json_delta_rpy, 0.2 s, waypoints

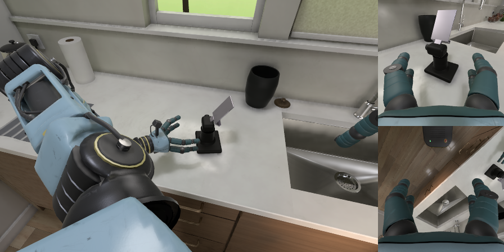R 345 49 455, 0 0 -100, 0 100 0, 112, tips 19 -66 131, 19 66 131, -19 66 131, -19 -66 131. L 333 506 113, 99 1 -14, 1 -100 -3, 112, tips 19 66 131, 19 -66 131, -19 -66 131, -19 66 131. Camera 94 74 621, 37 62 -69, 86 -51 0

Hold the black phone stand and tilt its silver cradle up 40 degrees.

{"right": {"position": {"x": 0.4, "y": 0.0, "z": -0.4}}, "left": {"position": {"x": -4.8, "y": 2.6, "z": -7.4}, "rotation": {"roll": -1.4, "pitch": 1.7, "yaw": 1.4}, "index": {"index_x": 0.0, "index_y": -0.1, "index_z": 0.0}, "middle": {"middle_x": 0.0, "middle_y": -0.1, "middle_z": 0.0}, "ring": {"ring_x": 0.0, "ring_y": 0.1, "ring_z": 0.0}}}
